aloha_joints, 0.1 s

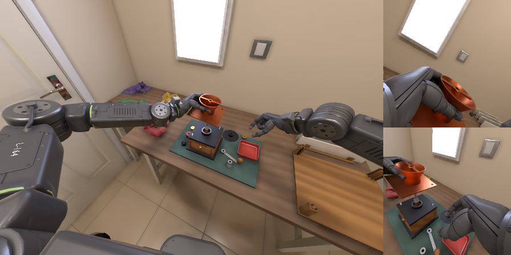R joints 87 68 -85 121 77 -47 64, 500 -155 228, -5 52 -85, 100 10 0, 15, tips 13 20 104, 13 60 106, 5 36 62, -9 34 55, -18 33 50. L joints 92 48 -105 109 151 19 13, 581 25 274, 15 -96 -23, -98 -12 -15, 64, tips 12 1 106, 17 -82 106, 3 -69 105, -10 -73 102, -24 -89 85. Torso joints 701. Base. Camera 135 13 574, 70 13 -70, 18 -98 0
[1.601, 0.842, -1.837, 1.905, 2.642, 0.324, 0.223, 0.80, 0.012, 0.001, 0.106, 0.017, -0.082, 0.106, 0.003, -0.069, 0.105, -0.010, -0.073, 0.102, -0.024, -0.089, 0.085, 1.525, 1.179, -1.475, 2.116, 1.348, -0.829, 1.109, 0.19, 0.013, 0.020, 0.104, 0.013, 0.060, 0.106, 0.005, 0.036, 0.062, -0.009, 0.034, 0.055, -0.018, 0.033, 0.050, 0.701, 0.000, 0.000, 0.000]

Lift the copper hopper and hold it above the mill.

[1.634, 0.944, -1.819, 1.881, 2.537, 0.190, 0.340, 0.61, 0.014, -0.013, 0.107, 0.017, -0.079, 0.107, 0.004, -0.059, 0.103, -0.010, -0.073, 0.102, -0.024, -0.087, 0.086, 1.532, 1.175, -1.478, 2.116, 1.349, -0.831, 1.114, 0.20, 0.013, 0.020, 0.104, 0.013, 0.060, 0.106, 0.005, 0.036, 0.062, -0.009, 0.034, 0.055, -0.018, 0.033, 0.050, 0.699, 0.000, 0.000, 0.000]
